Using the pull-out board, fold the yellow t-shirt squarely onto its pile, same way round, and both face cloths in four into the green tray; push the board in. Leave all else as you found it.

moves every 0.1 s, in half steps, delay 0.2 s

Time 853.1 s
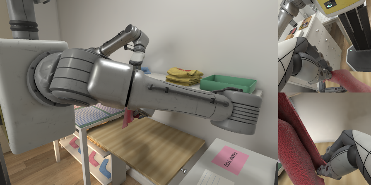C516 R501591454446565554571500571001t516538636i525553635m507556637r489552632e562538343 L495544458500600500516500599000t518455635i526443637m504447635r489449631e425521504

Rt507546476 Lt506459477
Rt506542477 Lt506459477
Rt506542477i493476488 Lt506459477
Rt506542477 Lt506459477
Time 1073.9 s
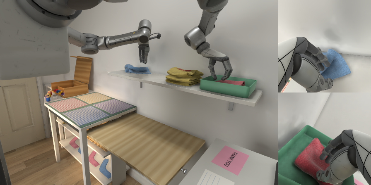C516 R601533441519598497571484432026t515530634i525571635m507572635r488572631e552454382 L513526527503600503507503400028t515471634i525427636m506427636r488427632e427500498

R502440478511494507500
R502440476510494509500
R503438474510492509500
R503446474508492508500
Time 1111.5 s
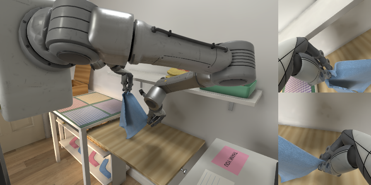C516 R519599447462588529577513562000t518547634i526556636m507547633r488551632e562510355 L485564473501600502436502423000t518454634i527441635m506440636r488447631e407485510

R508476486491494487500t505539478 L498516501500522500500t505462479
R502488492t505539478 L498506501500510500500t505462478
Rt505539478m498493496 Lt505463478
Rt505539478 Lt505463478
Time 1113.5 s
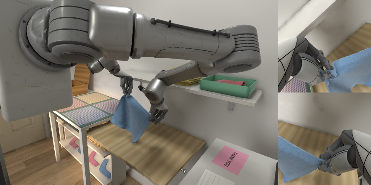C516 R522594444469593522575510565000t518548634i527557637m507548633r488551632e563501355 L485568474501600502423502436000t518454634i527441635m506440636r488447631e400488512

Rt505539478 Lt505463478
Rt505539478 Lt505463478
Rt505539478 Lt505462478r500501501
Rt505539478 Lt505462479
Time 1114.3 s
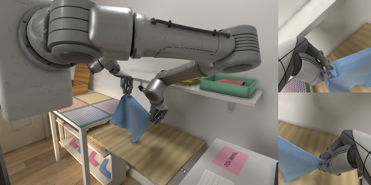C516 R522594444469593522575510565000t518549634i527557637m507548633r488551632e563501355 L485568474501600502423502436000t518454634i527441635m506440636r488448632e400488512

Rt505539478 Lt505462479
Rt505539478 Lt505463479
Rt505539478 Lt505463478
Rt505539478 Lt505462478
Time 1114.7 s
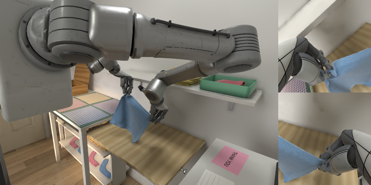C516 R522594444469593522575510565000t518549634i527557637m507548633r488551632e563501355 L485568474501600502423502436000t518454634i527441635m506440636r488448632e400488512

Rt505539478 Lt505462479
Rt505539478 Lt505462479
Rt505539478 Lt505463478
R499496498t505539478 L499500498500502500500t505463478
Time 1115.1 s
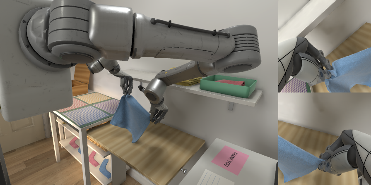C516 R522594444469593522575510565000t518549634i527557637m507548633r488551632e563501355 L485568474501600502423502436000t518454634i527441635m506440636r488448632e400488512

R502486492497498495500t505539478 L500508500502512501500t505462479e496500501
R505472487493496488500t505539478 L502516501502522499500t505462479e489502501
R508466486489494485500t505538478 L502518501501528498500t505463479
R506464485489494485500t505538478 L500520500500530500500t505463478
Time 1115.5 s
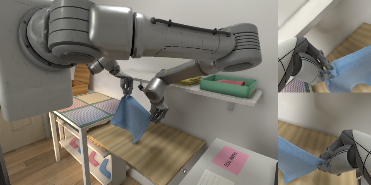C516 R522593443471594520575509565000t518549634i527557637m507548633r488551632e563500355 L485569474501600502420502441000t518454634i527441635m506440636r488448632e400488512

R504466486489494485500t505538478 L502520501500530500500t505463479
R503468490491494485500t505538478 L502518499500532500500t505463479
R500470492491494487500t505538478 L500516500500530500500t505463479
R496472493490494489500t505538478e492466523 L500514500502530499500t505463479
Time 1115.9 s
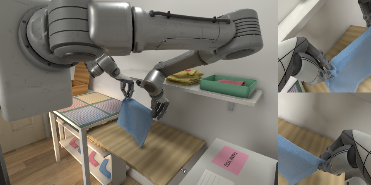C516 R524586440481597512573506568000t518549634i527557637m507547633r488551632e563492357 L486574474502600502409503459000t518454634i527441635m506441636r488448632e396490512

R491472494492494490500t505538478 L496512499502530499500t505463479
R487476493494496490500t505538478 L493510494500532500500t505463479
R485480488494496492500t505538478 L488508489500530500500t505463479
R481484485495496495500t505538478 L487504486500530500500t505463479e494486498
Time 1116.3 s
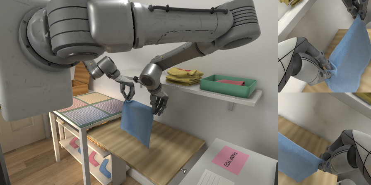C516 R524580439488599506571504571000t518549634i527557637m507547633r488551632e561486360 L486577474502600503402503480000t518454634i527441635m506441636r488448632e393490513

R482488483t505538478 L484498483502530501500t505463479
R480492480t505538478 L482494483502530501500t505463479
R480494480t505538478 L478494480500530500500t505463479
R480494480t505538478 L478494482500530500500t505463479
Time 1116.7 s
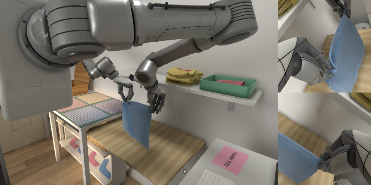C516 R520578436491600504569503572000t518549634i527557637m507547633r488551632e561483362 L483578472503600504400503502000t518454634i527441635m506441636r488448632e390487513

R480494482t505538478 L480494482502530501500t505463479
R480494482t505538478 L482496483501530502500t505463479
R483496485t505538478 L484496483501530502500t505463479
R483496485t505538478 L484496483500530500500t505463479
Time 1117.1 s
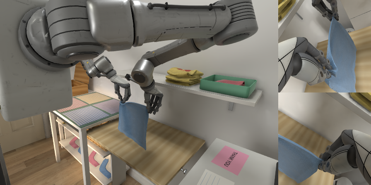C516 R516577432491600504570503572000t518549634i527557637m507547633r488551632e561483362 L479577468504600504403503524000t518453634i527441635m506441636r488448632e388484512

R484496483t505538478 L484496483500530500500t505463479i493522489
R484496483t505538478 L483496485501532502500t505463479
R483496485t505538478 L483496485501530502500t505463479
R484496483t505538478 L484496483502530501500t505464479
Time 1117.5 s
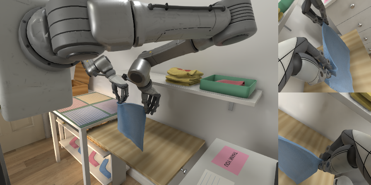C516 R513576429491600504569503572000t518549634i527557637m507547633r488551632e561483363 L476576465504600504410502544000t518453634i528441635m506441636r488448632e389478512

R482498483t505538478 L482496483502530501500t505464479
R484498483t505538478 L484498483501530502500t505464479
R488498489t505538478 L488498489499520502500t505464479
Rt505538478 L495498495t505464479
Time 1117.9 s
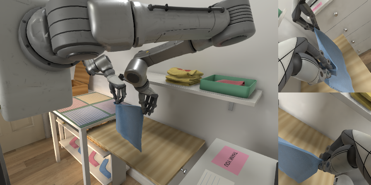C516 R510576426491600504569503572000t518549634i527557637m507547633r488551632e560484364 L473576463505600505422501563000t518453634i528441635m506441636r488448632e392471510

Rt505538478 Lt505464479
Rt505538478 Lt505464479
Rt505538478 Lt505464479
R499498498t505538478 Lt505464479
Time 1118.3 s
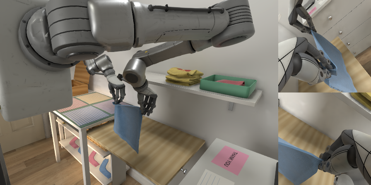C516 R509576426491600504569503572000t518549634i527557637m507547633r488551632e560484364 L472576462504600504426501567000t518453634i528441635m506441636r488448632e395468509

Rt505538478 Lt505464479
Rt505538478 Lt505464479
Rt505538478 Lt505464479
Rt505538478 Lt505464479
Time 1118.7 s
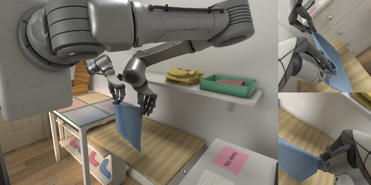C516 R509576426491600504569503572000t518549634i527557637m507547633r488551632e560484364 L472576462504600504426500567000t518453634i528441635m506441636r488448632e395468509

Rt505538478 Lt505464479
Rt505538478 Lt505464479
Rt505538478 Lt505464479
Rt505538478 Lt505464479
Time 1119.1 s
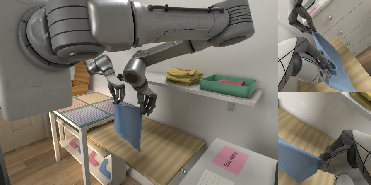C516 R509576426491600504569503572000t518549634i527557637m507547633r488551632e560484364 L472576462504600504426500567000t518453634i528441635m506441636r488448632e395468509

Rt505538478 Lt505464479
Rt505538478 Lt505464479
Rt505538478 Lt505464479
Rt505538478 Lt505464479
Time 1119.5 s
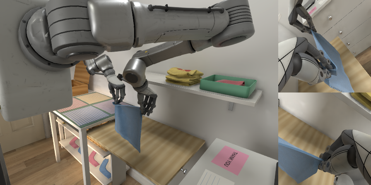C516 R509576426491600504569503572000t518549634i527557637m507547633r488551632e560484364 L472576462504600504426500567000t518453634i528441635m506441636r488448632e395468509

Rt505538478 Lt505464479
Rt505538478 Lt505464479
Rt505538478 Lt505464479
Rt505538478 Lt505464479
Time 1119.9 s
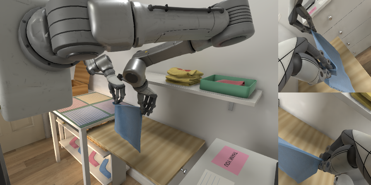C516 R509576426491600504569503572000t518549634i527557637m507547633r488551632e560484364 L472576462504600504426500567000t518453634i528441635m506441636r488448632e395468509

Rt505538478 Lt505464479
Rt505538478 Lt505464479
Rt505538478 Lt505464479
Rt505538478 Lt505464479
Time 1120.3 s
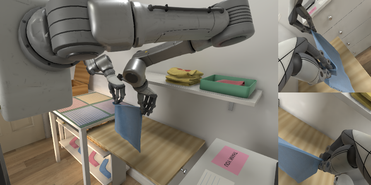C516 R509576426491600504569503572000t518549634i527557637m507547633r488551632e560484364 L472576462504600504426500567000t518453634i528441635m506441636r488448632e395468509

R497502495t505538478 L495508495t505464479
R494508492499500498500t505538478 L490524489t505464479
R492514492497500495500t505538478 L489538487t505464479
R493518494497500495500t505538478 L490540489t505464479
R498520499497500495500t505538478 L495538497502498499500t505464479
R503522505498500493500t505538478 L501534502t505464479
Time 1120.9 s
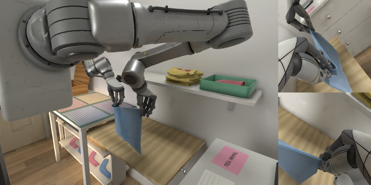C516 R508577425493600503569503572000t518549634i527557637m507547633r488551632e560486366 L471580460504600504426500567000t518453634i528441635m506441636r488448632e395473510

R508526508498498491500t505538478 L508532508503496497500t505464479
R513528514500498492500t505538478 L513530514503494495500t505464479
R518530517500498494500t505538478 L516530519505492495500t505464479
R520530520502500494500t505538478 L520528520506490493500t505464479
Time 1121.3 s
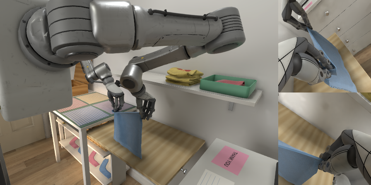C516 R509582426497600501569501572000t518549634i527557637m507547633r488551632e559489370 L471588461505600505425500566000t518453634i528441635m506441636r488448632e394482512

R522530520503500495500t505538478e497516510 L523528523506488491500t505464479
R523532523t505538478 L523530523504486491500t505464479
R525532525503498497500t505538478 L525530525504486491500t505464479
R526534525t505538478 L526530525504486491500t505464479
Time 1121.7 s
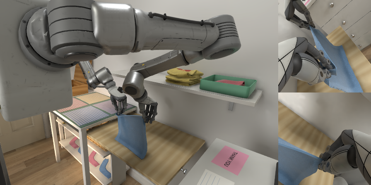C516 R513589430502600501569498573000t518549634i527557637m507547633r488551632e558494372 L475594466509599509420501560000t518453634i528441635m506441636r488448632e392492513

R528534526503498497500t505538478 L528530528507484489500t505464479
R530534528505498497500t505538478 L528532528507484489500t505464479e489564493
R530534528t505538478 L528532528505484489500t505464479e492560492
R530534528503500497500t505538478 L528530528505484489500t505464479e490562489
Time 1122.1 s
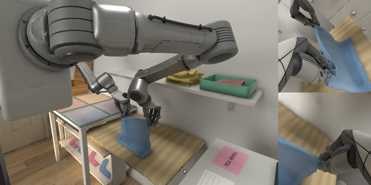C516 R519597436504600503568496573000t518549634i527557637m507547633r488551632e557497373 L481601472513598514414504552000t518453634i528441635m506441636r488448632e389505512

R531532531505500497500t505538478 L529530530505484489500t505464479
R531532531505500497500t505538478 L531528531505486489500t505464479
R533532531505500495500t505538478 L533528531505486487500t505464479
R535530534505500495500t505538478 L533526533505484487500t505464479
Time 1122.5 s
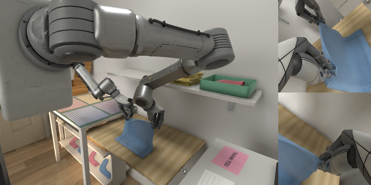C516 R525604443505600505567493574000t518549634i527557637m507547633r488551632e556502374 L487608478518597518410509542000t518453634i528441635m506441636r488448632e387517510

R535530534505500495500t505538478 L533526533505484487500t505464479
R535530534505500495500t505538478 L535524534505484487500t505464479
R526522525505500495500t505538478 L526520525505488489500t505464479
R513510512t505538478 L512510511t505464479
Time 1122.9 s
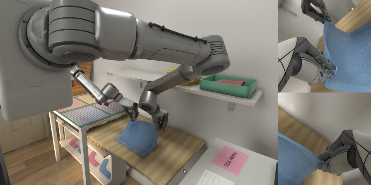C516 R533611450508599508567489573000t518549634i527557637m507547633r488551632e555507376 L495613486524594524407515532000t518453634i528441635m506441636r488448632e385530506

Rt505538478 L502500501502498499500t505464479
Rt505538478 Lt505464479
Rt505538478 Lt505464479
Rt505538478 Lt505464479
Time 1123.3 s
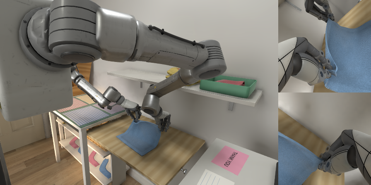C516 R537614454510599510567486573000t518549634i527557637m507547633r488551632e554510377 L498616489526593527406519527000t518453634i528441635m506440636r488448632e385537503

Rt505538478 Lt505464479
Rt505538478 Lt505464479
Rt505538478 Lt505464479
R495500497t505538478 L497502497499502502500t505464479
R490508491499502502500t505538478 L495506497498508506500t505464479
R483514487497504503500t505538478 L490510497498512508500t505464479
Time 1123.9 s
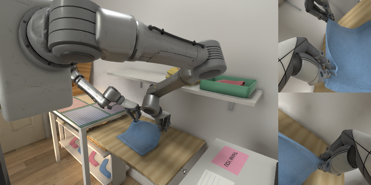C516 R537614454510599510567486573000t518549634i527557637m507547633r488551632e554510377 L498616489526593527406519527000t518453634i528441635m506440636r488448632e385537503

R481516487497504505500t505538478 L489512495497514510500t505464479
R479516486497504505500t505538478 L487512493495516511500t505464479
R479516484497504503500t505538478 L484514490495518513500t505464479
R478518482495504503500t505538478 L483514487495520513500t505464479
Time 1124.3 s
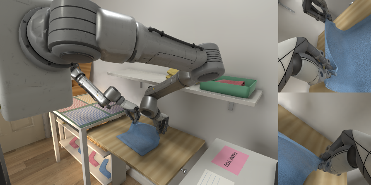C516 R533617452508599508569489572000t518549634i527557637m507547633r488551632e553512378 L496619488523595523407514535000t518453634i528441635m506441636r488448632e387533505

R476518479495504505500t505538478 L481516485495522513500t505464479
R476518479497504505500t505538478 L482516483495522513500t505464479
R476518479497502505500t505538478 L480516482495520513500t505464479
R476520479497502503500t505538478 L479516484495520513500t505464479
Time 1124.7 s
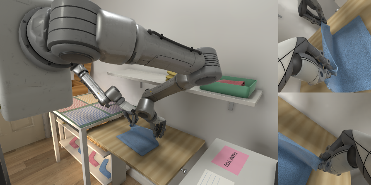C516 R528621448505600505571493570000t518549634i527557637m507547633r488551632e552515378 L493623486517597517413507548000t518453634i528441635m506441636r488448632e393526507

R476520479497502503500t505538478 L480516482495518511500t505464479
R476518481498504501500t505538478 L480516482496516509500t505464479
R476518481498502501500t505538478 L480516482496516509500t505464479
R476520479498502501500t505538478 L478516482494516509500t505464479
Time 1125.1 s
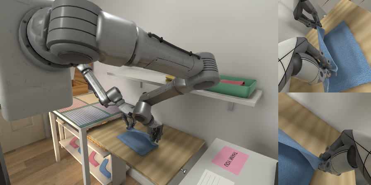C516 R524626444502600503573497569000t518549634i527557637m507547633r488551632e551519378 L488627482511599511420502559000t518453634i528441635m506441636r488448632e400520508

R478520480498502501500t505538478 L480516482494516507500t505464479
R478518480498504501500t505538478 L480518482496516507500t505464479
R478518480t505538478 L480518480496516507500t505464479
R483516485499502502500t505538478 L484514483496512507500t505464479
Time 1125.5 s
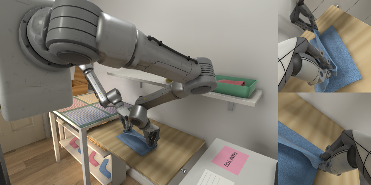C516 R519630441501600501574498567000t518549634i527557637m507547633r488551632e550523378 L484631479507600507427501568000t518453634i528441635m506441636r488448632e404518508

R492508492t505538478 Lt505464479
Rt505538478 L499498498499502502500t505464479
R499498498t505538478 Lt505464479
Rt505538478 L499498498t505464479
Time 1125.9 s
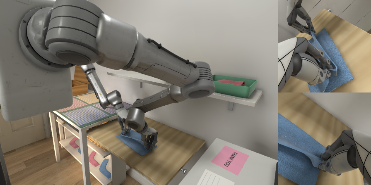C516 R516633438500600500575500566000t518549634i527557637m507547633r488551632e549527378 L481633477504600505432499573000t518453634i528441635m506441636r488448632e408518507

Rt505538478 Lt505464479
Rt505538478 Lt505464479
Rt505538478 Lt505464479
Rt505538478 L499498496t505464479
Rt505538478 Lt505464479
Rt505538478 Lt505464479
Rt505538478 Lt505464479
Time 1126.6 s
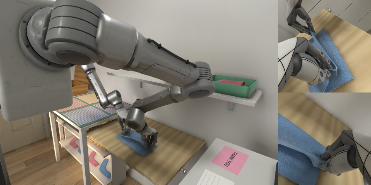C516 R516633438500600500575500566000t518549634i527557637m507547633r488551632e549527378 L481633477504600504432499573000t518453634i528441635m506441636r488448632e409517507

Rt505538478 Lt505464479
R497500495t505538478 L497500497t505464479
R494502492t505538478 L495502497t505464479
R490504489t505538478 L495502495t505464479
R492504490t505538478 L495502495t505464479
R496502493t505538478 Lt505464479
Rt505538478 L497500497t505464479
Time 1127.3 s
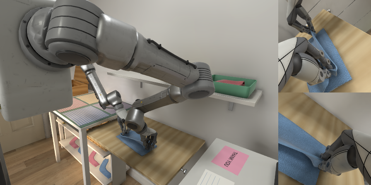C516 R515633438500600500575500566000t518549634i527557637m507547633r488551632e548527378 L481634476504600504432499573000t518453634i528441635m506441636r488448632e408518507

Rt505538478 Lt505464479
Rt505538478 Lt505464479
R499500498t505537478 Lt505464479
R497500497t503527486i494481491m499497498r500503500 L498498499t503474487i494516493m500510495r500497500
R495500495t501512495i496489496m499501500r500502500 L496498501t501490496i496507497m500505498r500495500
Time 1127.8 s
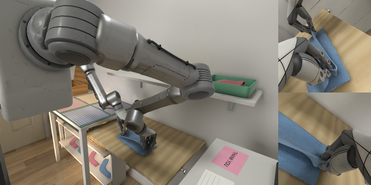C516 R515634437500600500575500566000t518549634i527557637m507547633r488551632e548528378 L480634476504600504432499573000t518453634i528441635m506441636r488448632e408518507

R495498495t499496500i499500499m500509502r500506500 L494500500t499507501i498498500m500497500r500490500
R494498492t499497501i500496499m501508503r500502500 L492500500t499505501i498501500m501500500r500495500
R492500490t499494501i499498498m500512504r500504500 L489498501t499508500i499498499m501497499r500494500
R491500485i499495497m500508503r500501500 L486496505t499505500i499500499m500499499r500499500
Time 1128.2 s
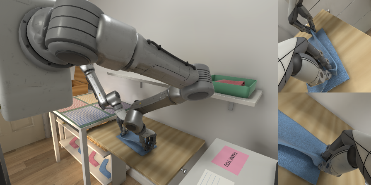C516 R514634436500600500575500566000t518547634i526560637m506550632r488556632e548528378 L479634476504600504432499573001t517457634i526439636m506439636r488441632e407518507

R489498485t499492500i499500496m500509502r500505500 L486494507t499505500i500496500m500496500r500496500
R490496483t499491499i500507496m500508500r500507500 L485494509t499505500i500493500m500494500r500493500
R491494479t498488498i500515498m500509500r500509500 L485492509t499508500i500490500m500491500r500490500
R494490476t499491499i500513501m500510500r500510500 L485490509t499507500i500492500m500492500r500492500
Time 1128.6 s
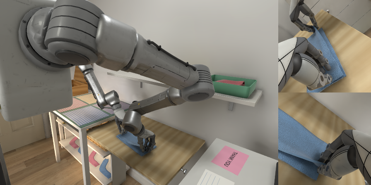C516 R512634434500600500575500566004t517539635i525558634m506560635r488560632e548529377 L477634477504600504432499573010t516463634i525437635m507437635r488436632e405518508

R496488474t499493500i500509502m500509500r500510500 L487488509
R499486473t499497501 L490486508
R512476470500504500500i500501501 L497480510499500498500
R529466466500508500500 L506472510499502496500
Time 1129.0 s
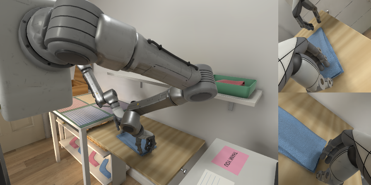C516 R511632429500600500575499566029t515528634i525573635m506572635r488572632e549528375 L474632480504600504432499573027t515471634i525428635m507428635r488427632e402516509

R538460464500510500500 L510468509499502496500
R541462463500510500500 L511470507497502495500
R549472461500510500500 L507480504
R560482458500510500500
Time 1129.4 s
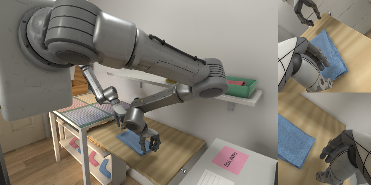C516 R517625423500600501578499562031t515527635i525574635m506574635r488574632e554523370 L476627482507600503433502574027t515471634i525428635m507427635r488427632e401513510

R567486457500510500500 L501498498
R569486458500512500500
R569486458500512500500
R564488461498510499500
